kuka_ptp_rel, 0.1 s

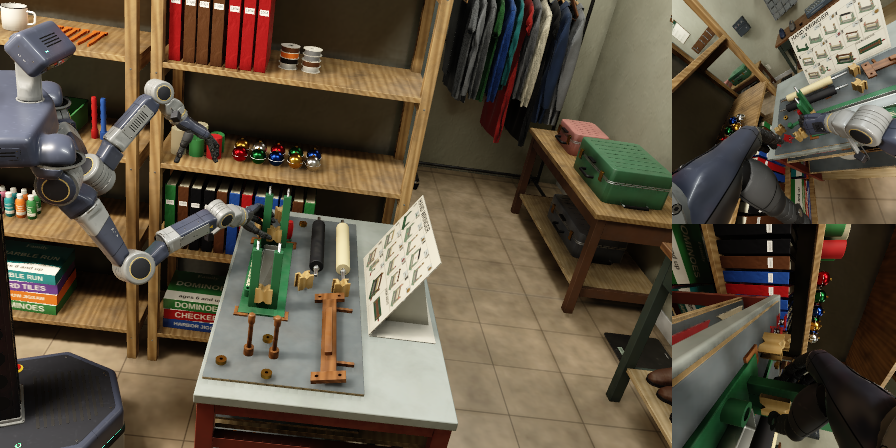R joints 13 40 -37 70 35 -36 -75, 708 -68 72, 80 -16 -58, 26 96 11, 42, tips 15 18 124, 21 75 125, 4 75 125, -13 76 121, -27 83 108. L joints -69 83 47 96 -72 -98 -16, 484 15 300, 0 0 -100, -100 0 0, 96, tips 15 12 123, 21 -106 124, 4 -106 125, -13 -107 122, -28 -104 102. Torso joints 533. Base. Camera 12 -1828 1114, 42 78 -46, 90 -40 14

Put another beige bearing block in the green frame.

R: PTP_REL {A1 0.31, A2 -1.34, A3 0.13, A4 4.05, A5 -2.27, A6 -2.55, A7 2.03}
R: GRIP(42.4)
R: SET_little({little_x -0.8, little_y -1.6, little_z 0.2})
